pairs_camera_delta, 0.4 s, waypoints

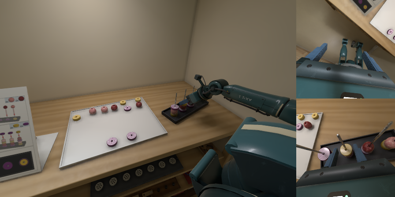R 206 17 695, -42 31 85, 80 -31 51, 47. L -363 79 109, 0 86 51, 75 -34 56, 110. Base. Head -41 31. Camera 447, 0 -86 -51

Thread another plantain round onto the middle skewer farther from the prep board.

R: position x=-20 y=-14 z=-71 rotation rx=+0.1 ry=-0.2 rz=-0.1 grip=+4 | L: position x=+0 y=+0 z=+0 | head pan=+0.1 tilt=+0.0
